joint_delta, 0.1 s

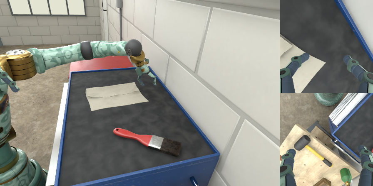R joints 147 19 -113 75 137 -101 -40, 383 -58 258, 0 0 -100, 0 100 0, 83, tips 0 -50 96, 0 49 97. L joints 93 77 -75 84 -108 85 7, 432 467 64, 33 23 -91, 94 -2 34, 47, tips 0 29 97, 0 -29 97. Torso joints 356. Camera 712 -141 425, -40 75 -52, 87 49 4

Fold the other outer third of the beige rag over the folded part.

L497502499507503498482479t500489500i500513499
